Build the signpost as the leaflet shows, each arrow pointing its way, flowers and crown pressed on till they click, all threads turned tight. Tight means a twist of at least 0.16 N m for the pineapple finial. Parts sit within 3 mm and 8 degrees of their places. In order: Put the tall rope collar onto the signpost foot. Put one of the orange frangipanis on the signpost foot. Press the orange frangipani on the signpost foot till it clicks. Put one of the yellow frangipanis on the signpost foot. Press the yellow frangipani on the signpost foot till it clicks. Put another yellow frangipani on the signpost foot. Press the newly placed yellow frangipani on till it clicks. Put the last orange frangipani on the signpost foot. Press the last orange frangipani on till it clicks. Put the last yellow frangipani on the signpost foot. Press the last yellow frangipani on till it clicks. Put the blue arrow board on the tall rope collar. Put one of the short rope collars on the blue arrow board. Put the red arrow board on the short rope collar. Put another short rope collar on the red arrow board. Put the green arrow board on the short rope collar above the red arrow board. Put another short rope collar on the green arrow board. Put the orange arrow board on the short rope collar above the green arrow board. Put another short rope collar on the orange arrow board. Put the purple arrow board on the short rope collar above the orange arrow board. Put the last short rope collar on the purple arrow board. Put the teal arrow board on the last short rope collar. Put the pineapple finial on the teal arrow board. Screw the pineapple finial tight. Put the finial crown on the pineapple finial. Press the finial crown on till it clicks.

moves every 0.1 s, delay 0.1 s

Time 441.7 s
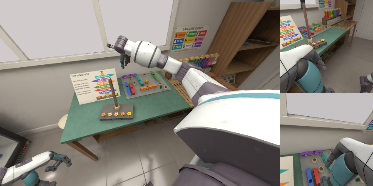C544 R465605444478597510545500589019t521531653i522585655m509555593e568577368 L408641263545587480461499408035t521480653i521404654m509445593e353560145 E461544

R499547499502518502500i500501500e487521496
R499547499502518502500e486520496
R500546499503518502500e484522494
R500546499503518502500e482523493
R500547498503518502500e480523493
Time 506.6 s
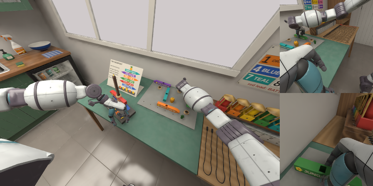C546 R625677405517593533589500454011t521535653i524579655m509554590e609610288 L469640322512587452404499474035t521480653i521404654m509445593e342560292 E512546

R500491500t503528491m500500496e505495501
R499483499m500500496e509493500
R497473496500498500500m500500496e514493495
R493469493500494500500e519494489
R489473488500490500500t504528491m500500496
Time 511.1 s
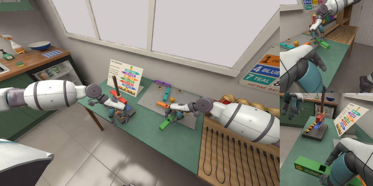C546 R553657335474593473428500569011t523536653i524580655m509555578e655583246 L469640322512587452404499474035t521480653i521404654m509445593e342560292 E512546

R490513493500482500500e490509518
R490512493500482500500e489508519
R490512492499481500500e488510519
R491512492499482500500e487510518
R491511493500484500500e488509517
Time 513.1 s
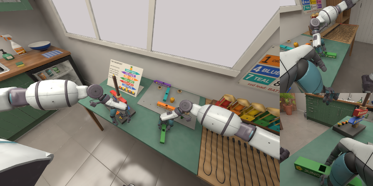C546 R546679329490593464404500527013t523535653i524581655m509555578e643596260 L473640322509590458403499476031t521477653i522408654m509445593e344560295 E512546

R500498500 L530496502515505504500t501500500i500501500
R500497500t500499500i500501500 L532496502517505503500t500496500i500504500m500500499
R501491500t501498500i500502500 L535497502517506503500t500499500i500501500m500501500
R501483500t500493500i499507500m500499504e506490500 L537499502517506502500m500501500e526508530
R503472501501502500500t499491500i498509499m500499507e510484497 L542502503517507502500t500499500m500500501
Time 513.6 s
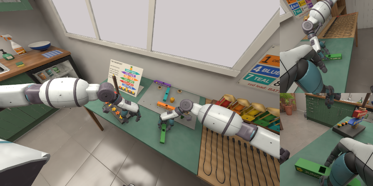C546 R546676329490593464404500527017t523532653i524584655m509555578e643596260 L489639324501599484401499485026t521475653i522411655m509446593e352564305 E512546

R508464501501504500500t498493500m500501509e514481492 L546505503516508501500
R518460502502508500500i499503500m500500508e519477482 L548510504512509500500
R527460503503513499500m500500507e524474473 L549514505508510500500
R533459504504516499500m500499505e525471467 L549517506504510500500
R534462502504517498500e523471465 L547522507500509500500
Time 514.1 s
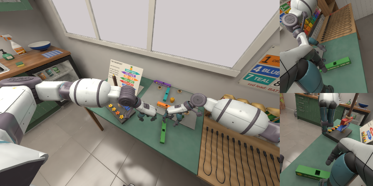C546 R556654330486595471411500545028t522524653i522592655m509554591e655581248 L517645328499600505400499503026t522474653i522410655m509446593e379574328 E512546

R535459504504517498500e521469465 L545524508495509499500
R535461504504517498500 L543526508491510500500
R535461504504518497500 L541528509488509501500
R535460504503518497500 L538529509486508502500
R534461504503517497500 L532527508486507502500
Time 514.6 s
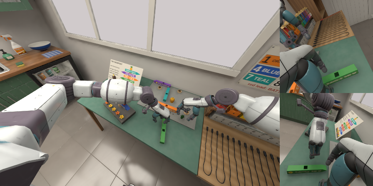C546 R574634332483597483428500570028t522524653i522591655m509554592e663568233 L538658331497599490402499519026t522474653i522410655m509446593e401581338 E512546

R534461504503517496500 L527523507488506502500
R534460504503517496500 L519517505490504502500
R534460504503517496500 L512511503493502501500
R534461503502517495500 L505506501497501500500
R533460504502517495500
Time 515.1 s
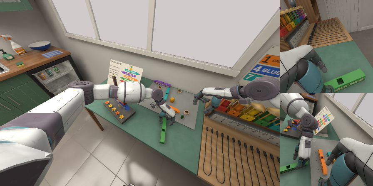C546 R593612335486599493455500589028t522524653i522591655m509554592e667555217 L549668333492596471404500528026t522474653i522410655m509446593e420591340 E512546

R533460505502518495500
R534461505502518495500
R534462505501517495500
R534462505500517495500 L501500500
R532463505500516494500e500490501
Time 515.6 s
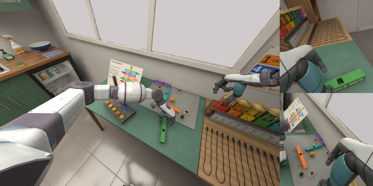C546 R614588338494600499490500599028t522524653i522591655m509554592e668547208 L549668333492596472404500528026t522474653i522410655m509446593e421591340 E512546

R529466505500515494500e501491501
R522474504500511496500
R514484503500507497500
R507492502500504498500
hold
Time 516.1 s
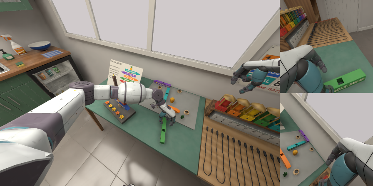C546 R624576339499600501508499600028t522524653i522591655m509554592e668544209 L549668333492596472404500528026t522474653i522410655m509446593e421591340 E512546

hold
hold
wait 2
R500500500 L495502494
L491505489
L491513488
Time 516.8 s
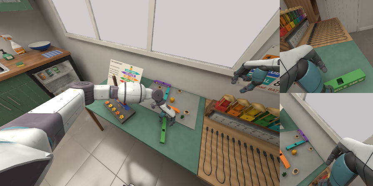C546 R624576339500600500508500600028t522524653i522591655m509554592e668544209 L548668332492596472404500528026t522474653i522410655m509446593e420591339 E512546

L494520490e497506496
L496522492
L499517496
L500511498
hold
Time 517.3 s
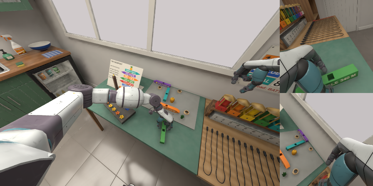C546 R624576339500600500508500600028t522524653i522591655m509554592e668544209 L545678327492596472404501528026t522474653i522410655m509446593e418596337 E512546

L499500500
hold
hold
hold
L501501500t500497500i500503500
L501502500t500495500i501505500
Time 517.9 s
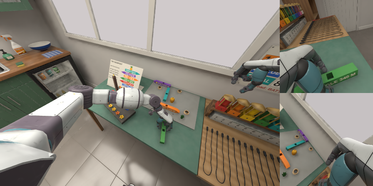C546 R624576339500600500508500600028t522524653i522591655m509554592e668544209 L545678327492596472404501528026t522474653i522410655m509446593e418596337 E512546

hold
L500502500t500496500i501504500
L500502500t500496500i500504500
L500503500t500496500i500504500
Lt500496500i500504500
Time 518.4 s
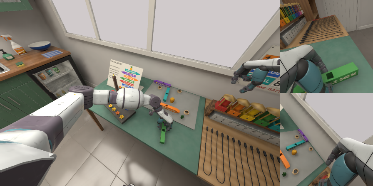C546 R624576339500600500508500600028t522524653i522591655m509554592e668544209 L546679327492596472404501528017t522468653i523416655m509446593e419596337 E512546

Lt500496500i500499500
Lt500496499i501504499m500500499
Lt501486496i502515496m500500497
Lt502476492i504526492m500501496
Lt502473490i504528490m500500496
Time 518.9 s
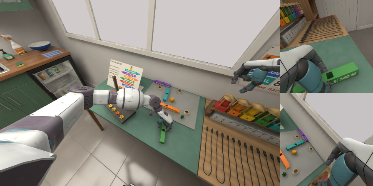C546 R624576339500600500508500600028t522524653i522591655m509554592e668544209 L546680327492596472404501528011t522464653i523419654m509446591e419597337 E512546

L500498500t503473490i505528490m500500496
L500491500t503473491m500500496
L500482500m500500496
L500469500501499500500m500500496
L499458500502498500500e489475509
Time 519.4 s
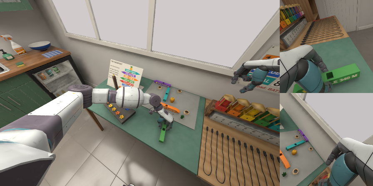C546 R624576339500600500508500600028t522524653i522591655m509554592e668544209 L545672327492596472404500527010t521463653i525420655m509446584e417593338 E512546

L497449501504496499500t504473491m500500496e485469510
L496447501506494499500e481468507
L495446501506493499500e482468506
L495445502507494498500t505473491m500499498e483468505
L495447501507494499500e484469504
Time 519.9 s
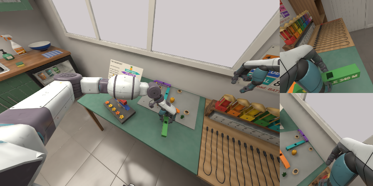C546 R624576340500600500508500600028t522524653i522591655m509554592e668544209 L544646328497598482402500518010t521463653i525420655m509446581e410579341 E512546

L496447501507493499500e487469504
L496447502507493499500e488469503
L495447501507494500500e491470503
L495446502507493500500e493468503
L495447502507493500500e494468502
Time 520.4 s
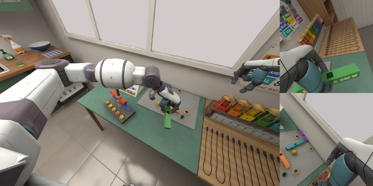C546 R624576339500600500508500600028t522524653i522591655m509554592e668544209 L541614330500600497400500504011t521463653i525420655m509445579e401558343 E512546

L494447502507493500500e495468501
L493447504507493500500e495466500
L490449506507492501500t506473491m500499499
L487449508506492501500
L483451511505491501500
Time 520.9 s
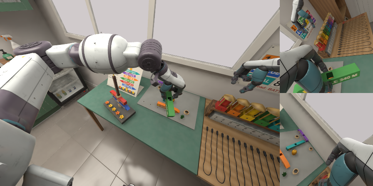C546 R624576340500600500508500600028t522524653i522591655m509554592e668544209 L537588333500600509400500490011t522463653i525420655m509444579e398544344 E512546

L479454515504491501500e484470491
L473459519502490501500e478474488
L468464522501489501500e474481485
L464472525499489500500e470489482
L461477528498490499500e467493479
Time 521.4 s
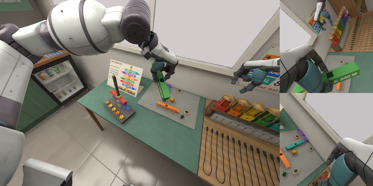C546 R624576339500600500508500600028t522524653i522591655m509554592e668544209 L523566343497599514404501472011t523463653i525420655m509444578e388531338 E512546

L458486530496490499500e465500477
L457492531495490499500
L456497532495491498500
L456504531494492498500
L456507532494492497500
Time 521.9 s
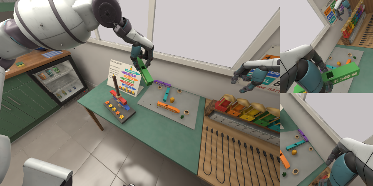C546 R624576340500600500508500600028t522524653i522591655m509554592e668544209 L499561359498600504411500455011t523463653i525420655m509444578e369532325 E512546

L457509532494492496500e475509476
L456512531493492496500e476508476
L456512531493493496500e479508478
L456513531494493496500
L457513531494492496500
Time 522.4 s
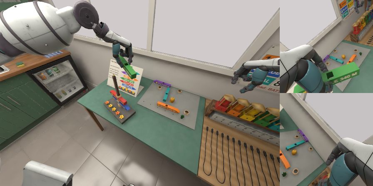C546 R624576339500600500508500600028t522524653i522591655m509554592e668544209 L473567377507599491419500442011t523463653i525420655m509444578e353539310 E512546

L457512531494492496500
L457512530494493495500
L459512529495493495500e491504488
L462511526495493496500e493502490
L471508520496495497500
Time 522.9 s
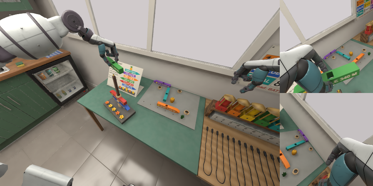C546 R624576339500600500508500600028t522524653i522591655m509554592e668544209 L453573392517597482427500432011t523463653i525420655m509444578e348542304 E512546

L481506513498497498500
L491503506
hold
hold
hold
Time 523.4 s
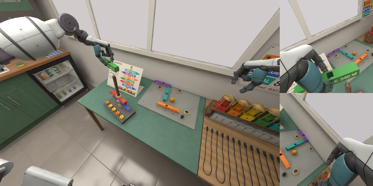C546 R624576340500600500508500600028t522524653i522591655m509554592e668544209 L446575397521596480430500429011t523463653i525420655m509444578e347543302 E512546

L504503493500499500500
L507507486501498500500
L510510479501498500500t506473491
L512512475501498500500
L509515480501498500500
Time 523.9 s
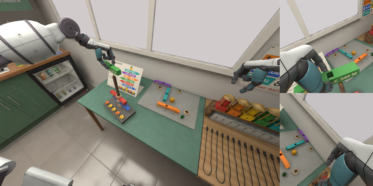C546 R624576340500600500508500600028t522524653i522591655m509554592e668544209 L450580389521596482432501427012t525464653i525420654m509444578e344544298 E512546

L505518488
L502519496500500500500
L501518500
L500521501
L500527500t502472491
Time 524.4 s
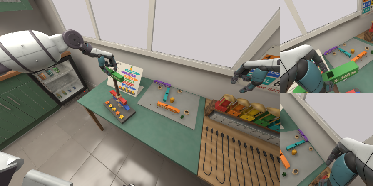C546 R624576340500600500508500600028t522524653i522591655m509554592e668544209 L452589386521596482432501426012t525464653i525420654m509444578e343545295 E512546

L500538499e499505498
L500547499e500506499
L500551500
L500553500
R500500500 L500551500
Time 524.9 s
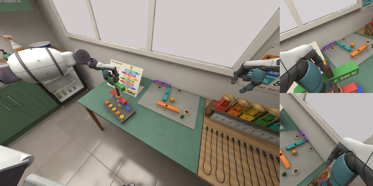C546 R624577340500600500508500600028t522524653i522591655m509554592e668544210 L452615386521596482432501427011t524463653i525420654m509444578e343551296 E512546

L500546499
L500536499
L500525500
L500517500e502502503
L500512499
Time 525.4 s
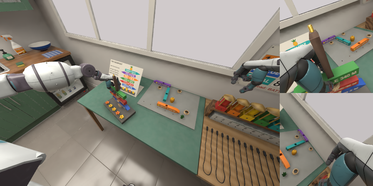C546 R625576340500600500508500600028t522524653i522591655m509554592e668544209 L452632386521596482432501427011t524463653i525420655m509444578e345556297 E512546

L500506500
L500502500
hold
hold
R499508502500501501500t500499500i500502500 Lt503479493i502521493
R499518504500502503500t500496500i500504500 L500498500t501493498i500507498
